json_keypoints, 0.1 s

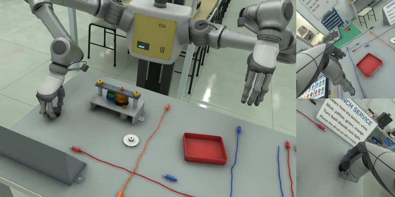R 700 -211 16, 0 0 -100, 99 -10 0, 26, tips 15 27 134, 26 69 135, 7 70 136, -11 47 60. L 601 412 245, 0 0 -100, -100 0 0, 104, tips 9 10 133, 25 -112 135, 6 -113 135, -11 -113 131. Camera 1286 244 648, -78 -15 -61, -27 96 11
{"right": {"points": [700.1, -210.4, 136.4, 677.1, -208.5, 16.4, 723.0, -213.3, 16.4], "thumb": [14.7, 27.2, 133.9], "index": [26.0, 68.9, 134.9], "middle": [6.6, 70.3, 135.6], "ring": [-10.7, 46.7, 60.3]}, "left": {"points": [601.5, 412.6, 365.4, 539.4, 412.4, 245.5, 663.1, 412.4, 245.2], "thumb": [8.8, 10.0, 133.1], "index": [24.9, -112.4, 134.9], "middle": [6.5, -112.6, 135.3], "ring": [-11.3, -113.2, 131.3]}}

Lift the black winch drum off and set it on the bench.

{"right": {"points": [700.0, -210.3, 136.8, 671.2, -207.8, 16.8, 728.8, -213.7, 16.8], "thumb": [13.7, 20.7, 133.9], "index": [26.0, 77.9, 134.9], "middle": [6.6, 78.8, 135.6], "ring": [-10.6, 45.8, 62.8]}, "left": {"points": [601.3, 412.3, 365.6, 539.2, 412.3, 245.7, 662.9, 412.4, 245.4]}}
